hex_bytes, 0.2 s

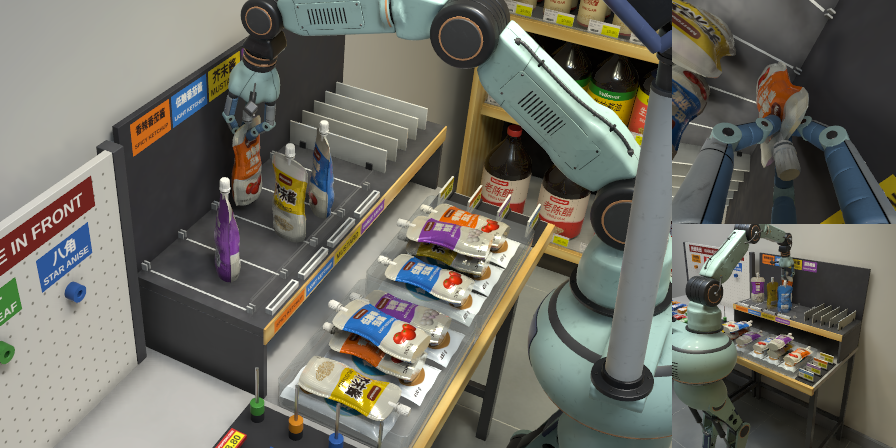R -129 871 1452, -18 98 11, -84 -21 50, 1, tips 0 -12 146, 5 4 146, -7 4 146. Base. Camera 1214, 3 60 80, 100 -4 0

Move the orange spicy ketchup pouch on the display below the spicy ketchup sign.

A2C7F57FF7DF80D7D1FF6800800800800800800800800800800800800
